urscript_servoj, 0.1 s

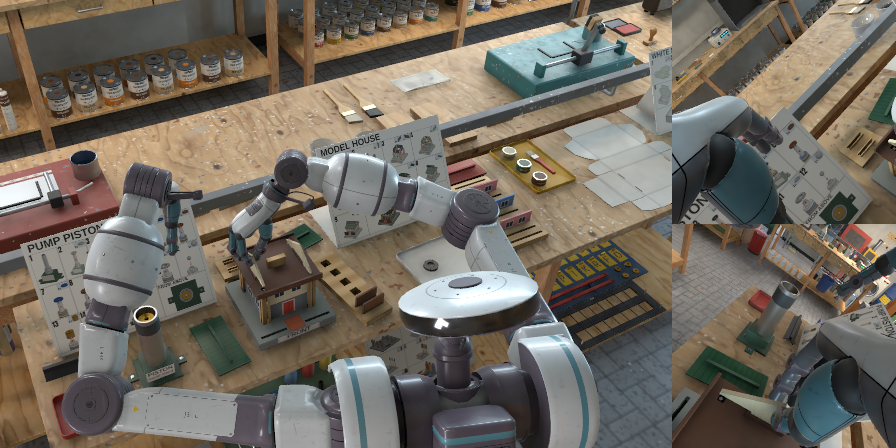R joints 130 -1 -80 74 115 -68 -35, 643 358 203, -1 4 -100, -32 95 4, 1, tips 21 47 153, 34 68 155, 9 68 154. L joints 103 79 -34 104 81 -91 20, 661 541 304, 0 0 -100, -100 0 0, 119, tips 22 14 152, 30 -130 154, 6 -130 154. Torso joints 334. Camera -663 388 1449, 74 -14 -66, -16 -99 3
servoj([2.2614, -0.0242, -1.3993, 1.2877, 2.0058, -1.1853, -0.6135]) # right
rq_move(252) # right
set_thumb([0.021, 0.047, 0.153]) # right
set_index([0.034, 0.068, 0.155]) # right
set_middle([0.009, 0.068, 0.154]) # right
servoj([1.7933, 1.3752, -0.5905, 1.8083, 1.4058, -1.5903, 0.3426]) # left
rq_move(0) # left
set_thumb([0.022, 0.014, 0.152]) # left
set_index([0.030, -0.130, 0.154]) # left
set_middle([0.006, -0.130, 0.154]) # left
set_torso([0.334])

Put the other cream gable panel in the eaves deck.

servoj([2.2549, -0.0231, -1.4020, 1.2929, 2.0004, -1.1804, -0.6126]) # right
rq_move(255) # right
set_thumb([0.022, 0.058, 0.149]) # right
set_index([0.033, 0.063, 0.153]) # right
set_middle([0.009, 0.062, 0.151]) # right
